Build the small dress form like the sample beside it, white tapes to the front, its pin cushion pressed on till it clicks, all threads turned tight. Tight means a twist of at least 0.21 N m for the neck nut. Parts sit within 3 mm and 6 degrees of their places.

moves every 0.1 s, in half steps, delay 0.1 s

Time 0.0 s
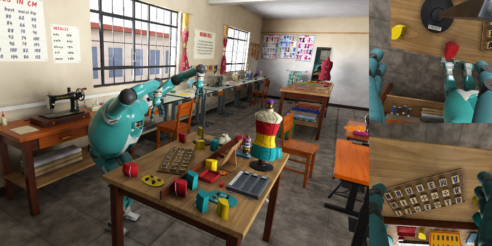C515 R453604674499600501539500592126t500425646i512574647m488574647e417559610 L529583755500600500461500408126t500575645i512426647m488426647e481553804

hold
R500494500e506504499 L500494500
R498482501e517510498 L498482501e512504501
R498468501499500498500e520504498 L496466500499500498500e517500502
R500456500e517492502 L499454503e513486500
R498444501499500498500e515480506 L496440502499500498500e505466493
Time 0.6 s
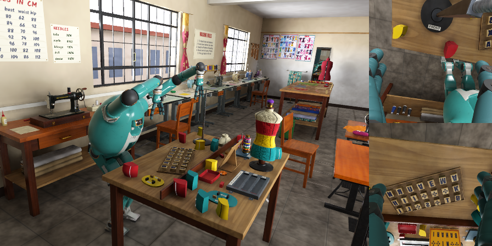C515 R453599674500600500539500592126t500425646i512574647m488574647e420560610 L529577755501600500461500408126t500575645i512426647m488426647e483553804

R498446501e508474507 L498444501e498458492
R498454501e501470506 L497452499e493456495
R498458501e497468506 L498458501e492456498
R498456501499500498500e495466507 L498456501499500498500e492456498
R500454500e493466508 L498454501e490454494
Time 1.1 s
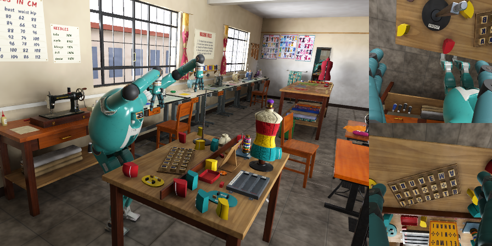C515 R452585675501600500539500592126t500425646i512574647m488574647e421552612 L528563755501600500461500408126t500575645i512426647m488426647e482542802

R500464500e490470507 L500462500e492460493
R498466501e489472508 L500466500e491462491
R500466500e490474510 L502468499e490464490
R502472499501500502500e492484511 L504474498501500502500e491470484
R505486497502500504500e490492510 L507488496502500504500e491474484
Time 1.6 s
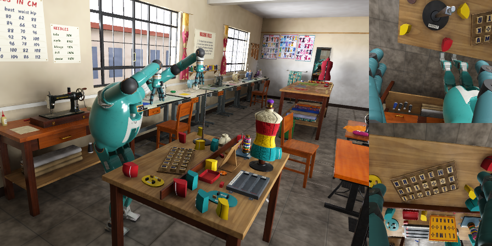C515 R452574675501600500539500592126t500425646i512574647m488574647e418544614 L528552755502600499461500408126t500575645i512426647m488426647e479531800

R507500496502500504500e493502508 L509506495e494484485
R505508497e500508504 L507512496501500502500
hold
hold
hold
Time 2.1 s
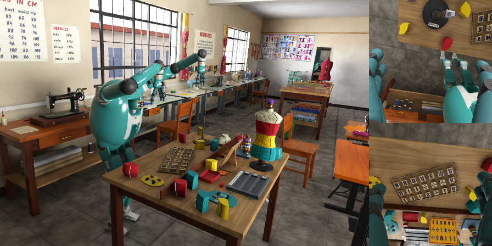C515 R453575674499600501539500592126t500425646i512574647m488574647e417545615 L530554754499600501461500408126t500575645i512426647m488426647e479528797

L496494502 E500521
R498498501500500500500
hold
hold
hold
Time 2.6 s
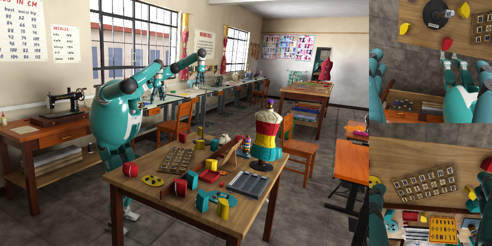C515 R453574674499600501539500592126t500425646i512574647m488574647e417544615 L529553755500600500461500408126t500575645i512426647m488426647e478527798

hold
E500501
E504517
E509544
E515573
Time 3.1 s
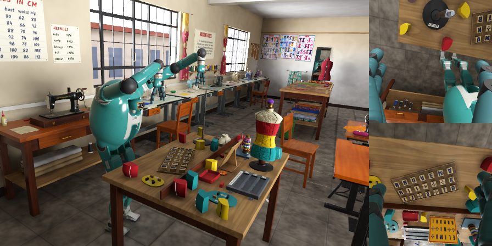C515 R453574674499600501539500592126t500425646i512574647m488574647e417544615 L529553755500600500461500408126t500575645i512426647m488426647e478527798

E518588
E517580
E512554
hold
hold
